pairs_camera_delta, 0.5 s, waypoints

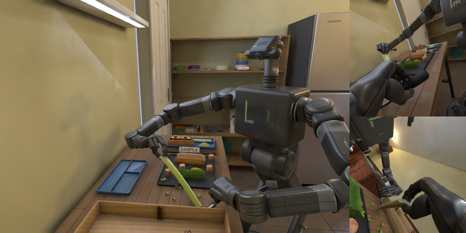R -49 170 950, 48 66 -58, 54 -74 -40, 8, tips 14 33 124, 23 55 125, 6 55 126, -10 43 56, -22 42 51. L 182 290 802, 6 63 78, 51 65 -56, 19, tips 15 -30 123, 21 -65 126, 4 -64 125, -11 -63 122, -24 -50 105. Base. Camera 1404, -2 -97 -26

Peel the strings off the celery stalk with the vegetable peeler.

R: grip=-8 thumb thumb_x=+0 thumb_y=+12 thumb_z=-4 index index_x=-1 index_y=-3 index_z=-1 middle middle_x=+0 middle_y=-5 middle_z=-2 ring ring_x=+0 ring_y=+0 ring_z=+0 little little_x=+0 little_y=+0 little_z=+0 | L: position x=-1 y=+0 z=+1 grip=-15 thumb thumb_x=+1 thumb_y=-27 thumb_z=-11 index index_x=-1 index_y=+13 index_z=-4 middle middle_x=+0 middle_y=+8 middle_z=-3 ring ring_x=+0 ring_y=+6 ring_z=-2 little little_x=-1 little_y=-1 little_z=+1 | base forward=+0 left=+0 turn_left=+0.0
